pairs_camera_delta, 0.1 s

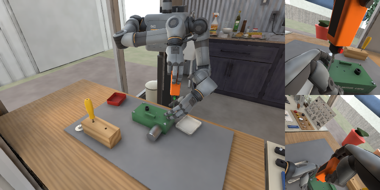R 148 -73 645, 3 85 53, -15 52 -84, 36, tips 17 20 124, 26 72 124, 6 72 125, -14 42 57. L 138 76 746, -73 41 55, 33 -49 81, 79, tips 17 1 123, 28 -95 125, 6 -94 124, -13 -41 67. Camera 548, -4 -85 -53

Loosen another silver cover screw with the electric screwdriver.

R: position x=+0 y=+3 z=-1 grip=-15 thumb thumb_x=+3 thumb_y=+31 thumb_z=-9 index index_x=-1 index_y=-15 index_z=-4 middle middle_x=+0 middle_y=-16 middle_z=-5 ring ring_x=+0 ring_y=-1 ring_z=+0 | L: position x=+1 y=+4 z=+3 rotation rx=+1.2 ry=+0.3 rz=-0.4 grip=+1 thumb thumb_x=+0 thumb_y=+1 thumb_z=+0 index index_x=+0 index_y=+0 index_z=+0 middle middle_x=+0 middle_y=-1 middle_z=+0 ring ring_x=+0 ring_y=+0 ring_z=+0
